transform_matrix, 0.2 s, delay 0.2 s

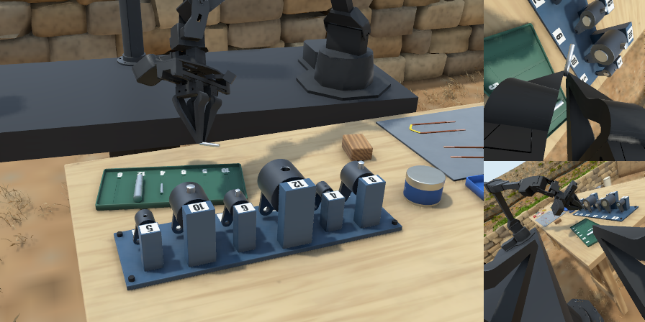R 262 -272 197, 36 93 -8, 91 -36 -20, 66. L 458 66 107, 58 -8 -81, 59 -65 48, 4. Camera 1215 -41 480, -86 20 -48, 22 97 1
right matrix: 0.212 0.910 0.356 0.262 0.004 -0.365 0.931 -0.272 0.977 -0.196 -0.081 0.197; gripper: 0.066
left matrix: 0.565 0.588 0.579 0.458 0.756 -0.650 -0.077 0.066 0.331 0.481 -0.812 0.107; gripper: 0.004

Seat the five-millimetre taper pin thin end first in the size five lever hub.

left matrix: 0.091 0.661 0.745 0.487 0.996 -0.044 -0.082 0.040 -0.022 0.749 -0.662 0.125; gripper: 0.000
